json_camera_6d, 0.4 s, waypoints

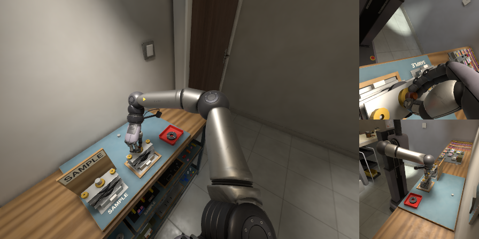R -175 121 553, -1 74 67, -22 66 -72, 9, tips 13 26 104, 20 48 104, 5 48 104, -8 35 48. Base. Camera 584, 0 -74 -67
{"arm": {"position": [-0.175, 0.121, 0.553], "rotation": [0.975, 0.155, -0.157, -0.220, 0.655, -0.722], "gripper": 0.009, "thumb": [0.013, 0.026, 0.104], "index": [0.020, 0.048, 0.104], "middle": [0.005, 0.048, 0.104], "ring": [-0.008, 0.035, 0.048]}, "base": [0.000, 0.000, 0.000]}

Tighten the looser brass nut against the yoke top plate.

{"arm": {"position": [-0.175, 0.110, 0.545], "rotation": [0.976, 0.146, -0.164, -0.220, 0.648, -0.730], "gripper": 0.014, "thumb": [0.013, 0.022, 0.104], "index": [0.020, 0.051, 0.104], "middle": [0.005, 0.051, 0.105], "ring": [-0.008, 0.034, 0.049]}, "base": [0.000, 0.000, 0.000]}
